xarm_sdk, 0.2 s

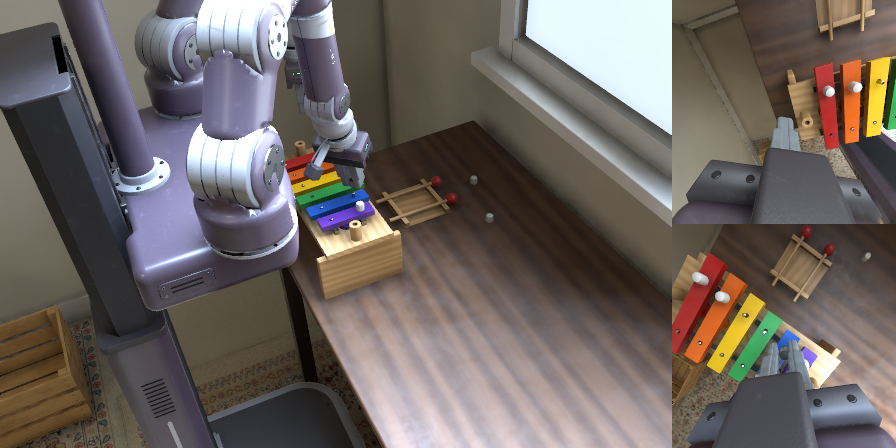R 313 95 907, 21 21 -95, 72 -70 0, 15. L 309 343 932, 0 0 -100, -43 -90 0, 0. Base. Camera -45 -948 1743, 22 73 -65, 93 -37 -10
right.set_servo_cartesian([312.8, 94.9, 906.6, 179.8, -17.4, 45.7])
right.set_gripper_position(136)
left.set_servo_cartesian([309.2, 343.4, 932.4, 179.9, 0.0, -25.2])
left.set_gripper_position(0)
base.move(0.0, 0.0, 0.0)

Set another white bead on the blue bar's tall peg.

right.set_servo_cartesian([312.4, 95.1, 900.3, 179.8, -17.4, 45.7])
right.set_gripper_position(0)
left.set_servo_cartesian([309.2, 343.3, 932.4, 179.9, 0.1, -25.2])
base.move(0.0, -0.1, 0.0)
